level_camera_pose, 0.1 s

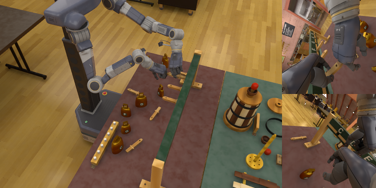R 130 1064 1088, 16 99 1, 99 -16 4, 18, tips 15 24 125, 15 70 126, 6 44 74, -10 40 67, -22 39 60. L 217 1000 1047, 31 94 -12, 36 0 93, 5, tips 15 -34 124, 15 -64 125, 7 -44 68, -10 -42 60, -21 -40 54. Base. Camera 1256, 0 75 66, 100 0 0
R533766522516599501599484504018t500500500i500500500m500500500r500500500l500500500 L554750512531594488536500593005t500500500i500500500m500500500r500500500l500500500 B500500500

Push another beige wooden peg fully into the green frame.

Rm500500501 L555750512531594488536500593000t500497499i500503499r499500499l500500499
